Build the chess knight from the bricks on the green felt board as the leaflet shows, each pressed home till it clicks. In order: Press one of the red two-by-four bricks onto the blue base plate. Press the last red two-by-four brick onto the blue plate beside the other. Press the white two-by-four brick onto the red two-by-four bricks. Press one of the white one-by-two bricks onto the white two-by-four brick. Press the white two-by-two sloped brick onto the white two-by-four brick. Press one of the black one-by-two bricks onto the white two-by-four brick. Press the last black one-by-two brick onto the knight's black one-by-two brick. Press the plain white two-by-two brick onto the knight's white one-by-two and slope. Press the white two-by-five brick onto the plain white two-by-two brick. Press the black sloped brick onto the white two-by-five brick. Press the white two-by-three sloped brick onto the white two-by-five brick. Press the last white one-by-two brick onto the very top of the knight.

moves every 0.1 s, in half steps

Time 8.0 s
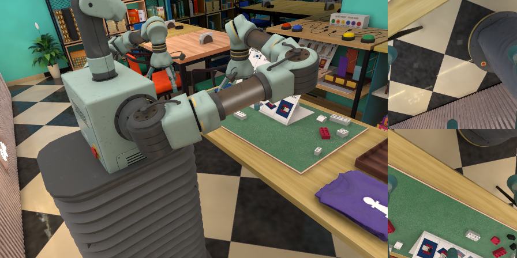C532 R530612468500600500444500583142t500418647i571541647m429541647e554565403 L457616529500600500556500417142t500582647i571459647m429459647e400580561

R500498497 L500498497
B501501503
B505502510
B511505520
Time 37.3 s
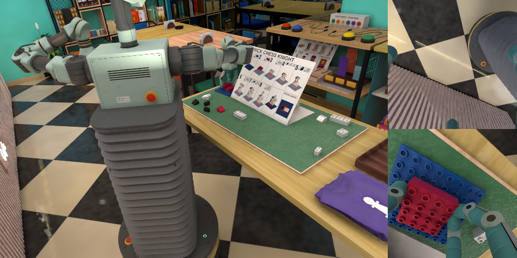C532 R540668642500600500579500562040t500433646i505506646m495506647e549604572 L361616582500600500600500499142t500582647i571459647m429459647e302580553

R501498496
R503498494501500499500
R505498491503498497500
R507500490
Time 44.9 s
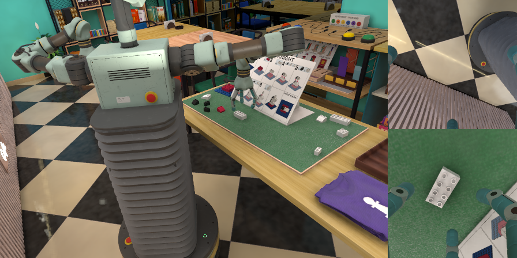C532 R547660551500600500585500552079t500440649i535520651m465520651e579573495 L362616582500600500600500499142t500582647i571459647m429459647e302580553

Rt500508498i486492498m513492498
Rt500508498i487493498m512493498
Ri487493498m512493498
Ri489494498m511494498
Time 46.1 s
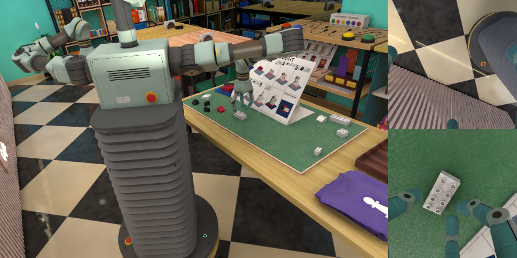C532 R546665551500600500585500552036t500450646i512507647m488507647e580576498 L362616582500600500600500499142t500582647i571459647m429459647e302580553

R499544499
R500528497
R500514497
hold
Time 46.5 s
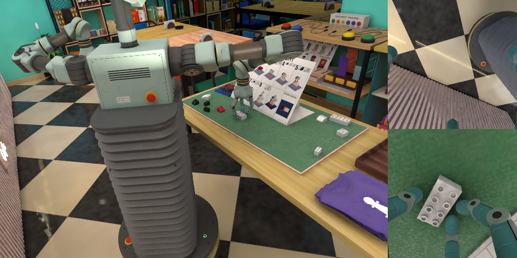C532 R546671551500600500585500553036t500450646i512507647m488507647e580578500 L362616582500600500600500499142t500582647i571459647m429459647e302580553

hold
R499498499
hold
Rt500504500i496498500m504498500
Rt500505500i495497500
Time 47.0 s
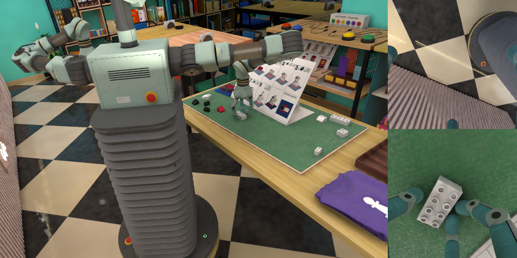C532 R546671551500600500585500553033t500452646i510506647m489506647e580578500 L362616582500600500600500499142t500582647i571459647m429459647e302580553

Rt500505500i495497500m504498500
Rt500505500i495497500m505497500
Rt500505500i496497500m505497500
Rt500505500
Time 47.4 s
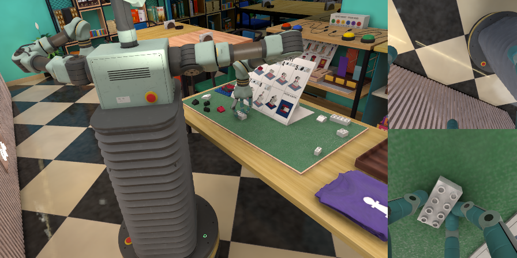C532 R546671551500600500585500553023t500457647i507503648m493504648e580578500 L362616582500600500600500499142t500582647i571459647m429459647e302580553

Rt500501500i497499499m502499499
Rt500510498i485492490m514492491
Rt500521494i474486479m525486480
Rt500529490i468482469m532482470
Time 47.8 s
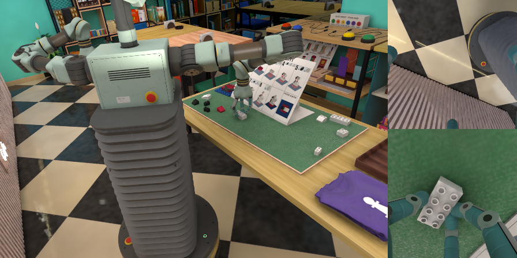C532 R546671551500600500585500553019t500460646i505502647m494502647e580578500 L362616582500600500600500499142t500582647i571459647m429459647e302580553

R499496499t500527491i468483471
R499486499t500528491i468483471m532483472
R499472501
R492450517500504500500
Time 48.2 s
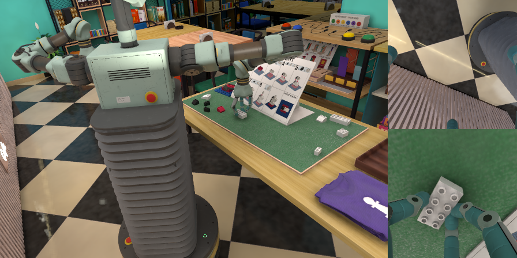C532 R546669552500600500585500553018t500460646i504502646m495502646e580578500 L362616582500600500600500499142t500582647i571459647m429459647e302580553

R487434539500512500500m532483471
R473430578500530500500i468482471
R459436611500550500500
R451452636500568500500
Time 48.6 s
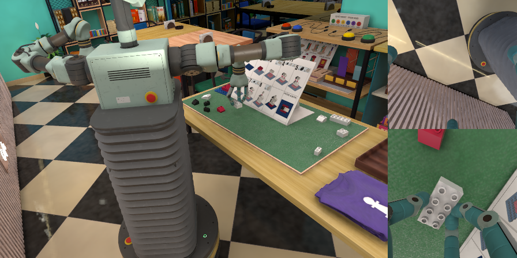C532 R542659564500600500593500538018t500461646i505502647m495502646e580581505 L362616582500600500600500499142t500582647i571459647m429459647e302580553

R448466644500582500500
R448476642500590500500
R449480637500594500500
R455482634501596499500
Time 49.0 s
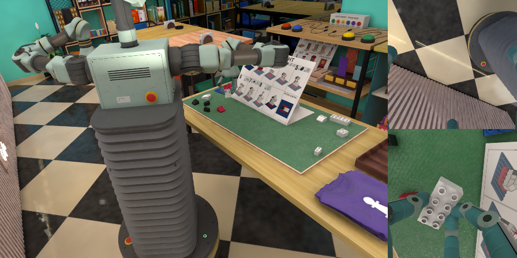C532 R534656586500600499600500491018t500461646i505502647m495502646e577595527 L362616582500600500600500499142t500582647i571459647m429459647e302580553

R459486635501596499500
R472488642501596499500
R487494647500592500500
R515500642500582500500
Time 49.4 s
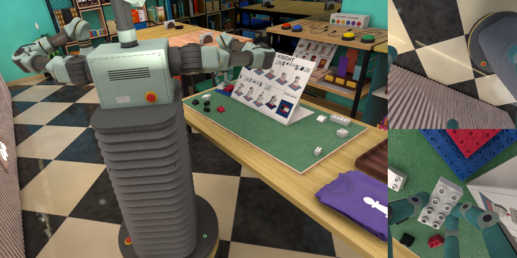C532 R531655609500600499582500443018t500461646i505502647m495502646e568603547 L362616582500600500600500499142t500582647i571459647m429459647e302580553

R538508631501570499500
R556522609501550499500
R557534583501532499500
R544540553501516499500
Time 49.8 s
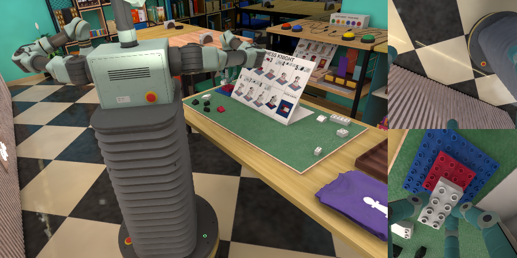C532 R538658626499600499564499423018t500461646i505502647m495502646e560605559 L362616582500600500600500499142t500582647i571459647m429459647e302580553

R528538528
R512526511
hold
R501504499503500500500
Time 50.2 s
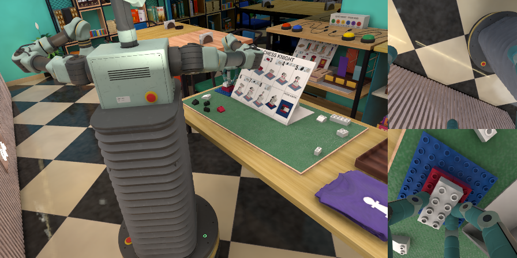C532 R540663629500600499562499422018t500461646i505502647m495502646e558607561 L362616582500600500600500499142t500582647i571459647m429459647e302580553

hold
hold
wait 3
R501498499
R503500497
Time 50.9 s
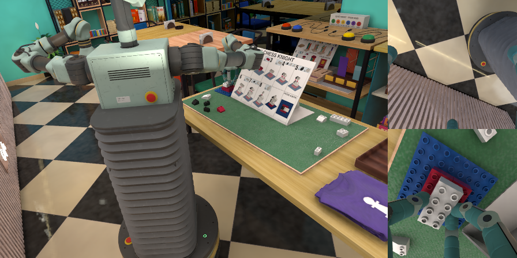C532 R540663629500600500562500422018t500461646i505502647m495502646e558607560 L362616582500600500600500499142t500582647i571459647m429459647e302580553

hold
R503500497
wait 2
R500498497
hold
R498500496501498501500
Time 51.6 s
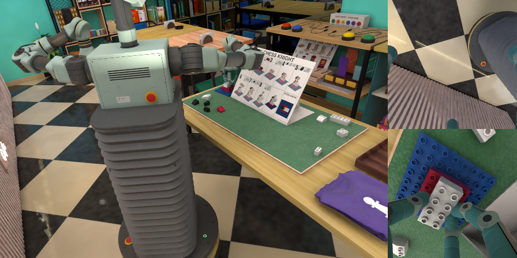C532 R541664629500600500562500422018t500461646i505502647m495502646e558607560 L362616582500600500600500499142t500582647i571459647m429459647e302580553

R498502496
R498506496
R500508497
R500510497
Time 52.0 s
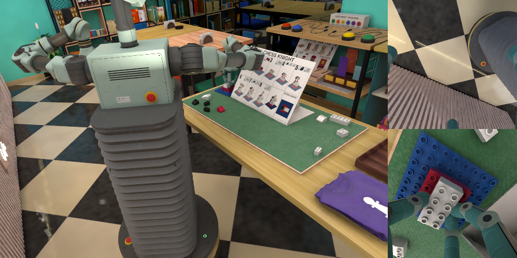C532 R541664628499600501563501422018t500461646i504502647m495502646e558608559 L362616582500600500600500499142t500582647i571459647m429459647e302580553

R500510497
R500514497
R500518497
R500520497
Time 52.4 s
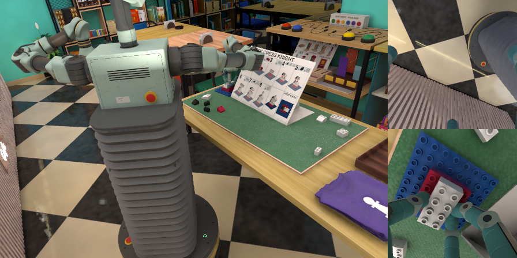C532 R541665628499600501563502422018t500461646i504502647m495502646e558608559 L361616582500600500600500499142t500582647i571459647m429459647e302580553

R500524497
R500524497
R500526497
R500530497
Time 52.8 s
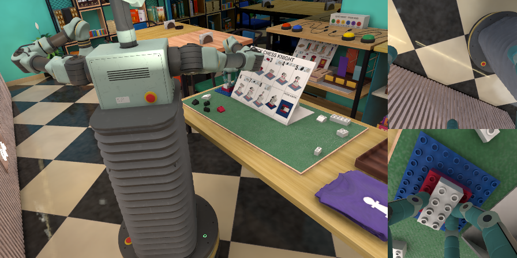C532 R541666628499600502563502422017t500461646i504502646m495502646e558609559 L361616581500600500600500499142t500582647i571459647m429459647e302580553

R500534497
R500536497
R500540497
hold
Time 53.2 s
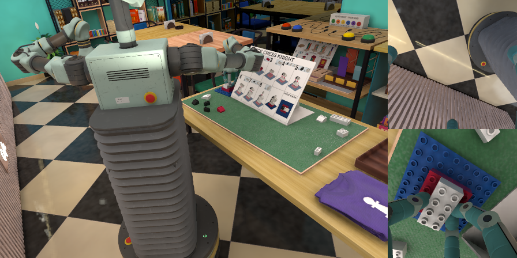C532 R541666629499600503563503422017t500461646i504502646m495502646e558609559 L361616581500600500600500499142t500582647i571459647m429459647e302580553

hold
R504502501500500500500
hold
hold
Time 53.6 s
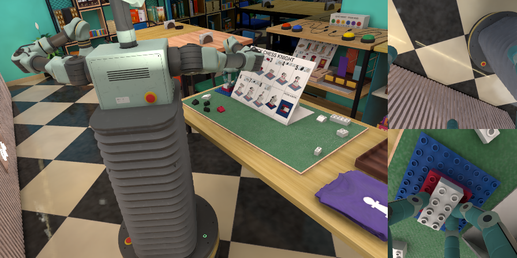C532 R541666629498600503563503422017t500461646i504502646m495502646e559609559 L361617582500600500600500499142t500582647i571459647m429459647e302581553

hold
hold
hold
R500504497t500522493i473485478m527485478
Rt500509498i489494493m511494493
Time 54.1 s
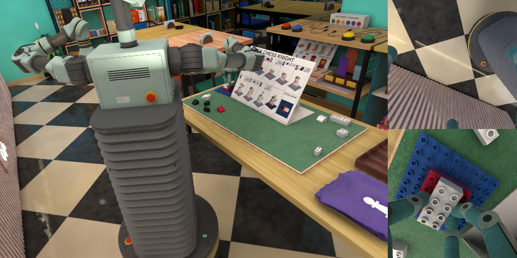C532 R541665629498600503563503422019t500460646i505502647m494502647e559609559 L361616582500600500600500499142t500582647i571459647m429459647e302580553

R500502497t500499500i500501500m500501500
R500498497t500498500i501501500m499501500
R501490499t500498500i502501500m498501500
R501478499t500497500i503502500m497502500
R504458504t500489500i515509499m485509499
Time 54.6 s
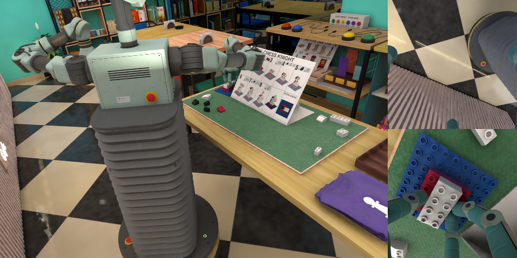C532 R541664629499600503563503422027t500455646i508505647m491504647e559608559 L362616582500600500600500499142t500582647i571459647m429459647e302580553

R510442509500502500500t500481501i528516500m471517500
R524442521500508497500i530518500m471517500
R537452536503516494500t500493500m480512500
R552472552504530490500t500501499
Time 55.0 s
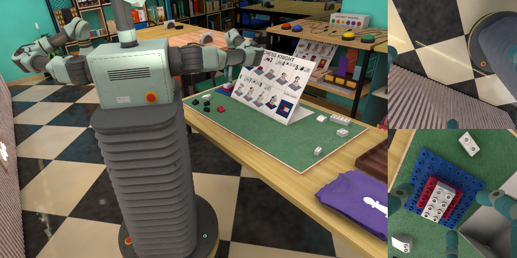C532 R545656633500600503559503419084t500439647i538522647m461522647e559603561 L362616582500600500600500499142t500582647i571459647m429459647e302580553

R564492563505540486500t500505500e460474553
R571510561505544483500t500506500e455476556
R568522553505540483500t500506500i501500500e455482551
R554526532504530487500t500506500e465490536
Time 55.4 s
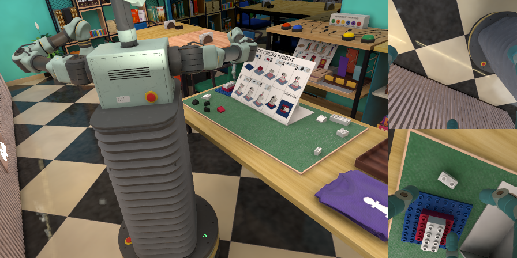C532 R556658643509600504540500408082t500446647i540524647m460523647e553600569 L362616582500600500600500499142t500582647i571459647m429459647e302580553

R536524514502518491500t500506500
R520516502t500506500
hold
R503502497501502499500
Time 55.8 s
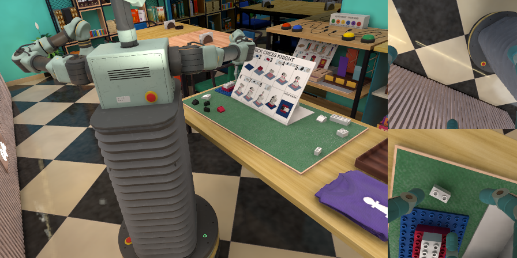C532 R560661644512599504535500406078t500452647i540523647m460523647e551599571 L362616582500600500600500499142t500582647i571459647m429459647e302580553

hold
hold
hold
Rt500497500i491495500m510495500
Ri493496503m507497503
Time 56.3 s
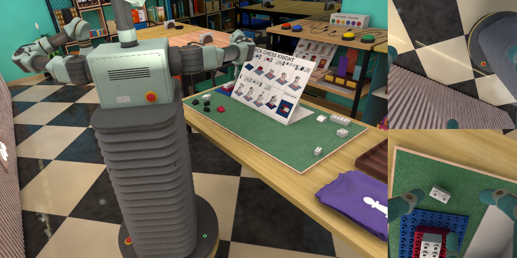C532 R560661644512599504534500406078t500453647i540523647m460523647e551599570 L362616582500600500600500499142t500582647i571459647m429459647e302580553

Ri493496503m507496503
Ri492496502m508495502
Ri490494500m510494500
Ri489493499m512493499
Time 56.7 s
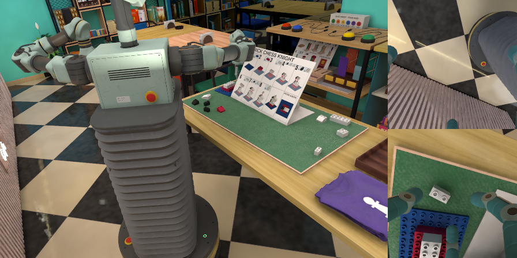C532 R560661644512599504534500406061t500450647i529517650m472516650e551600570 L362616582500600500600500499142t500582647i571459647m429459647e302580553

Ri489493498m512493498
Ri489493498m512493498
Ri490494498m509495498
hold
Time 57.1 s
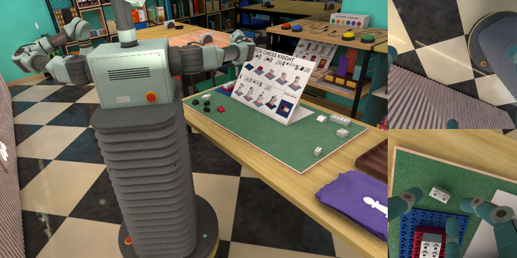C532 R560661644512599504534500406041t500450647i516509648m485508648e551600570 L362616582500600500600500499142t500582647i571459647m429459647e302580553

hold
hold
R497508497
R497520497500502500500
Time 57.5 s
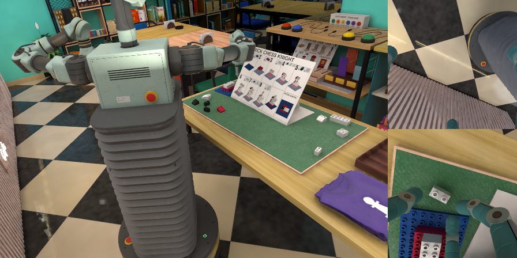C532 R560662644512599504534500406037t500450647i512507647m488507647e551600570 L362616582500600500600500499142t500582647i571459647m429459647e302580553

R497538497
R500548497501502499500
R500548497
R500540497
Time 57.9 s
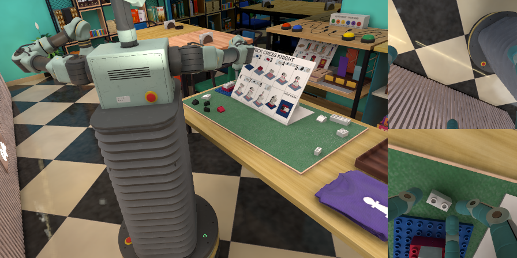C532 R560668644513599504533500406037t500450647i512507647m488507647e550603571 L362616582500600500600500499142t500582647i571459647m429459647e302580553

R498526496
hold
hold
R499500499
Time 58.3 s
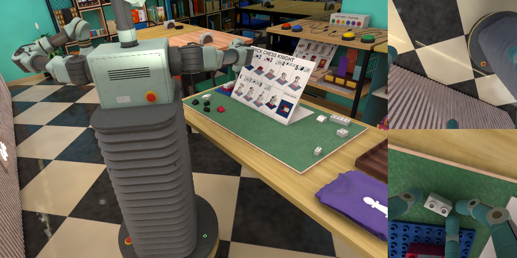C532 R560672644513599504533500406037t500450647i512507647m488507647e549605571 L362616582500600500600500499142t500582647i571459647m429459647e302580553

hold
R500498497
hold
hold
Rt500505500i495498500m505497500
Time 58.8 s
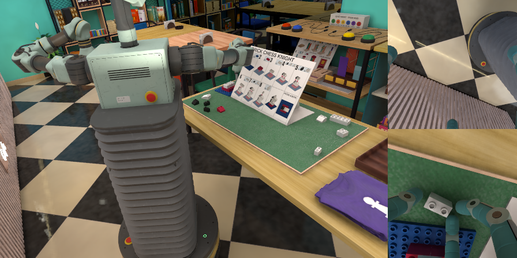C532 R560672644513599504533500406036t500450647i512507647m488507647e549605571 L362616582500600500600500499142t500582647i571459647m429459647e302580553

hold
Rt500505500i495497500m505497500
Rt500505500i495497499m506497499
Rt500505500i496497500
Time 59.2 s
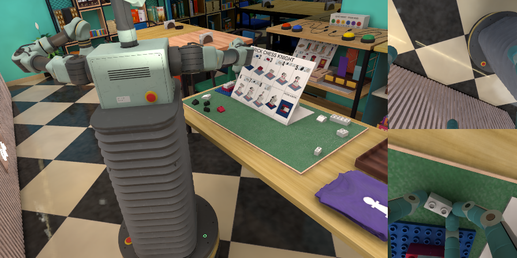C532 R560672644513599504533500406023t500457647i507504647m493504647e549605571 L362616582500600500600500499142t500582647i571459647m429459647e302580553

Rt500505500
Rt500504499i493497496m507496496
Rt500515496i481490486m519489486
Rt500525492i471484475m529484475
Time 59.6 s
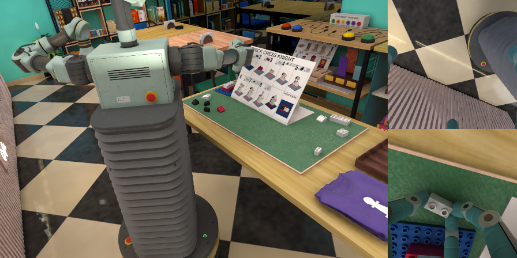C532 R560672644513599504533500406019t500460646i505502646m494502646e549605571 L362616582500600500600500499142t500582647i571459647m429459647e302580553

Rt500528490i469483471m532483471
R499490499
R499480499t500527491i469483472m532483472
R496458496
